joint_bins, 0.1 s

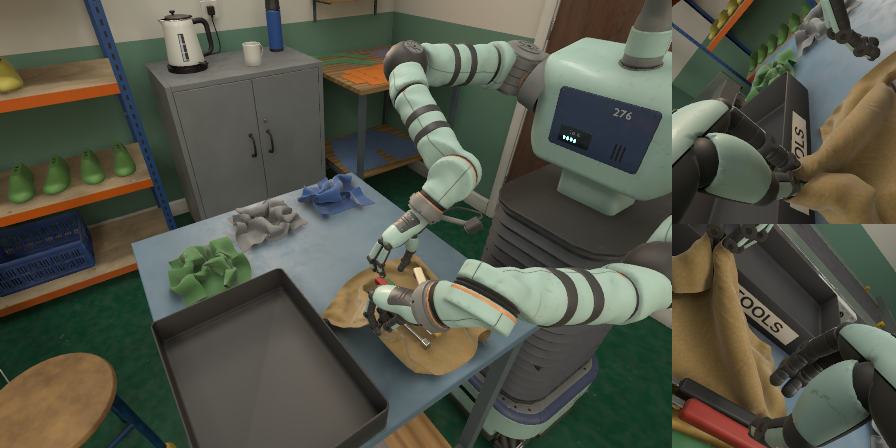R joints 104 38 -99 96 75 -83 130, 585 -44 87, 10 -1 -100, 98 -17 10, 28, tips 12 19 105, 18 60 105, 3 60 105. L joints 73 19 -16 47 91 -84 -24, 684 57 98, 7 -16 -98, -42 89 -18, 0, tips 11 -35 105, 18 -39 105, 4 -40 106. Torso joints 202. Base. Camera 935 335 576, -41 -68 -60, -85 52 -1

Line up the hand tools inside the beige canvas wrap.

130 123 127 129 139 119 143 89 128 128 128 128 128 128 128 128 128 128 128 128 128 128 128 128 0 128 128 128 128 128 128 128 128 128 128 128 128 128
